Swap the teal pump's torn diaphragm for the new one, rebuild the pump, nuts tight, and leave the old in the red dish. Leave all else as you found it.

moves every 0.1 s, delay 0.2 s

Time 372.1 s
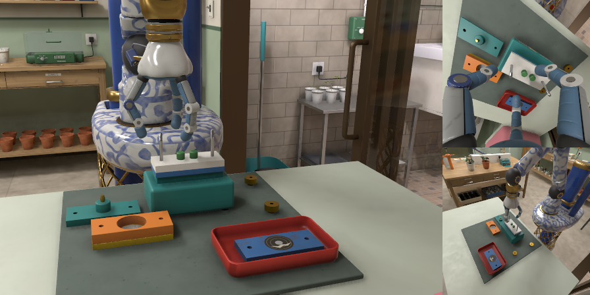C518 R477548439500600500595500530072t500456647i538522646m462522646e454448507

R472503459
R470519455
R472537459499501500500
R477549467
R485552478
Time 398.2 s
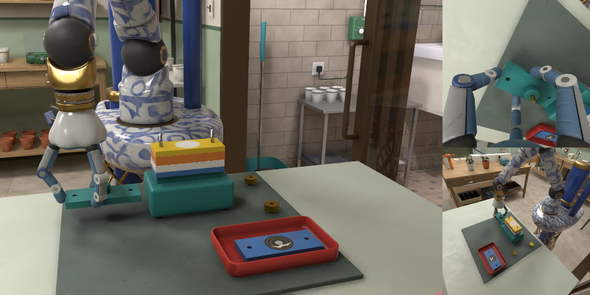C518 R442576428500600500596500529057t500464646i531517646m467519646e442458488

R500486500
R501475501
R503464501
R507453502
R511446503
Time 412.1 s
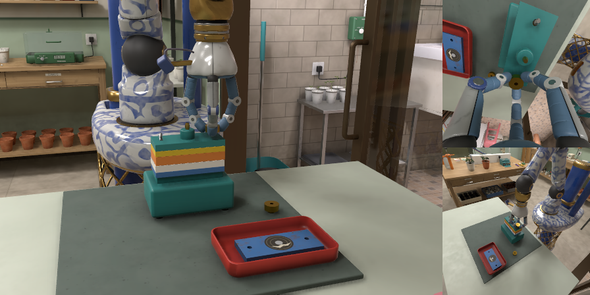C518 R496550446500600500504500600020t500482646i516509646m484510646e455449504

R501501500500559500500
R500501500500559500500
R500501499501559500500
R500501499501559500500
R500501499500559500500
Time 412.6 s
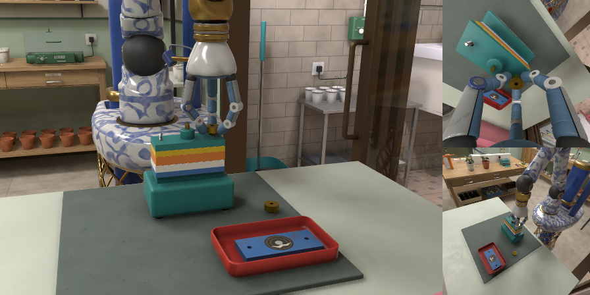C518 R496550446500600499592500540020t500483646i516509646m484510646e458449506

R500501499500559500500i485495493m511491494
R500501499501559500500
R500501499501559500500
R499501499500556500500t500507497i489496495m509494496
R499501499500536500500t500502499i496499499m503498499
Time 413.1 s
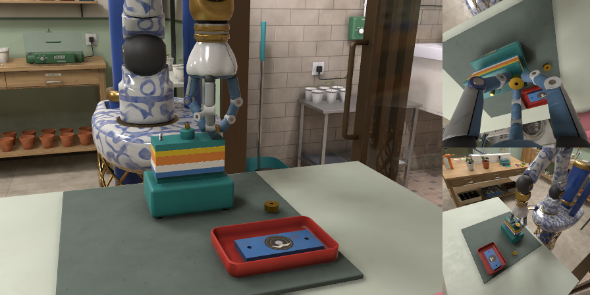C518 R497550446500600500576500435020t500482646i516509646m484510646e461448508

R499501499500511500500t500499500i501500500m500501500
R499501499500479500500t500499500i501501500m499501500
R499500499500453500500t500499500i501501500m498501500
R499500500500443500500t500498500i502501500m498501500
R500499500499441500500i502501500m498501500
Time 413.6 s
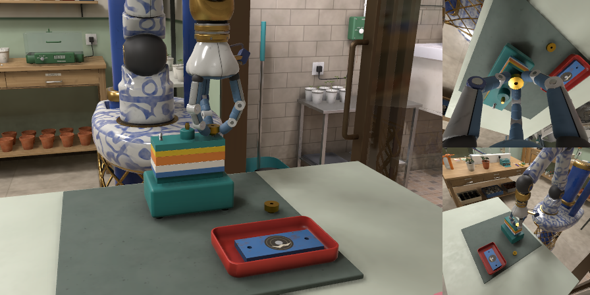C518 R497550446500600500544500410024t500480646i517509646m483510646e462448508

R500499500499441500500m499501500
R500499500500441500500
R500499500500441500500t500499500i501501500m499500500
R500499501499441500500t500498500m499500500
R500499501499441500500
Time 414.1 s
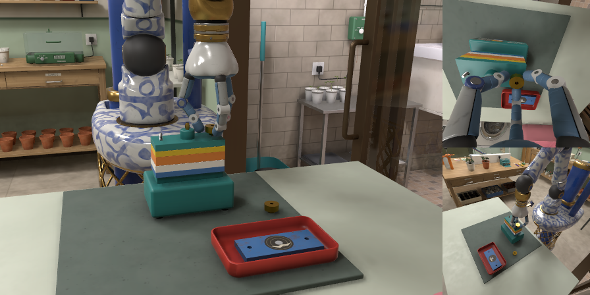C518 R497550446500600500600500499028t500478646i519511647m481512646e459449507

R500499500500441500500
R500499500500441500500m499500500
R500499500499441500500t500502500i498498500m501499500
R500499501499441500500t500505500i496497500m503498500e491502496
R500499500500445500500
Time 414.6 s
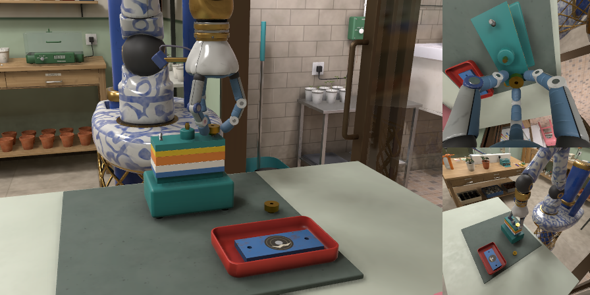C518 R497550446500600500544500590031t500476646i520512647m480512646e457449506

R500499500500465500500t500504500i495498500m503498500
R500500500500490500500t500499500i499500500m504498500
R500500500500521500500t500502499i497498498m502499499
R500500500500546500500t500507497i492495496m507497497
R500500500500557500500t500511496i487493493m511493494
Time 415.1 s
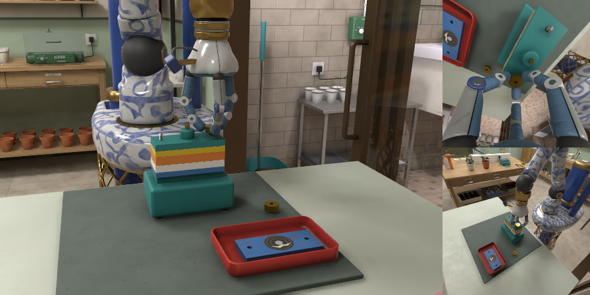C518 R497549446500600500471500596024t500480647i517510647m482510646e454449504

R500500500500559500500t500511495i486493493m512491493
R500500500500559500500i487493493
R500499500501559500500
R500499500501559500500m510490494
R500500499500559500500
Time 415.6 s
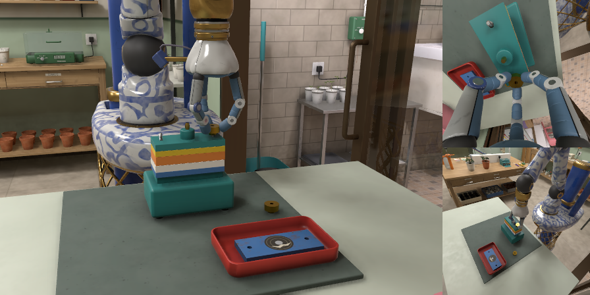C518 R497549446500600499565500576020t500482646i515509646m485511646e457449506

R500499500500559500500
R499499500501559500500
R499500500501559500500
R499499500500559500500
R499499500500559500500
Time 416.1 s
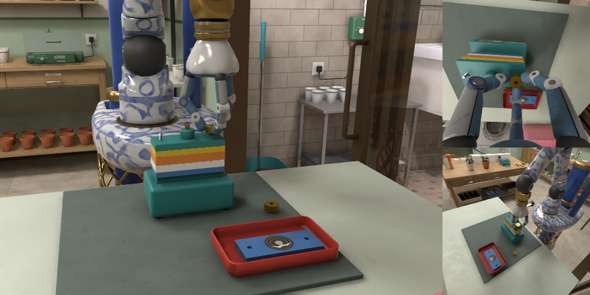C518 R497549446500600500597500474020t500482646i515509646m484510646e460448508

R499500500501555500500t500507497i491494496m508492496
R499500500501536500500t500503499i497498499m503497499
R499499500500511500500t500499500i501500500m499500500
R499499501499479500500t500499500i501501500m499501500
R499500501500454500500t500498500i501501500m498501500
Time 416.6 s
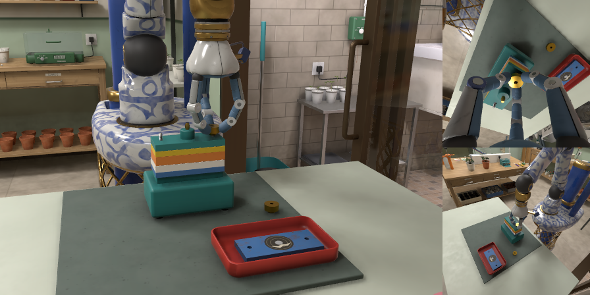C518 R497549446500600500533500406021t500481646i515509646m484511646e462448509

R500500500500443500500t500498500i502500500m498501500
R500500500500441500500t500498500i501500499
R500500500499441500500
R500500500499441500500i502501500
R500500500500441500500
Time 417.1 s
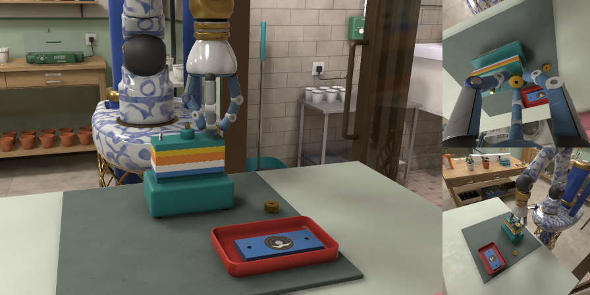C518 R497549446500600500590500456027t500478646i518511647m482512646e460448508

R500500500500441500500t500499500m499500500
R500500500499441500500m498500500
R500499500499441500500t500498500i501500500
R500499500500441500500
R500500500500441500500t500502500i498498500m502498500e491501495
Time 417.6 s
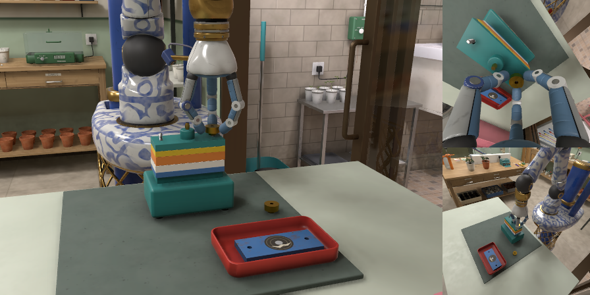C518 R497549446500600500579500562029t500477646i520512646m481512646e458449507

R500500500499441500500t500504500i496497500m503498500
R499500500499445500500
R500500500500466500500t500504500i496498500m504498500
R500500500500488500500t500505500i497498500m499500500
Rt500502499i496498498m503498498
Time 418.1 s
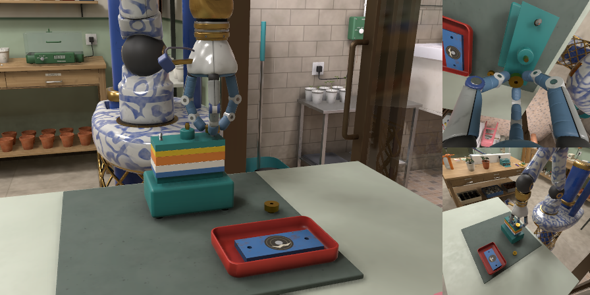C518 R497549446500600500481500598025t500479646i517510647m482511646e454449504

Rt500505497i491494495m509495496
R500500500500505500500t500509495i487492492m515492493
R500500500500525500500
R500499500500547500500t500509496m512493494
R500499500500556500500
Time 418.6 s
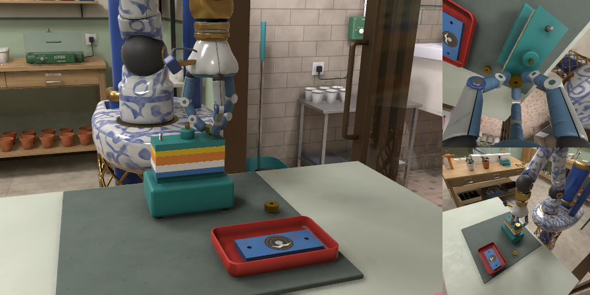C518 R497550446500600500473500596021t500481646i515509646m483510646e454449504

R500499500500558500500
R500499500501559500500
R500499500501558500500
R499499500500558500500
R499499500500558500500
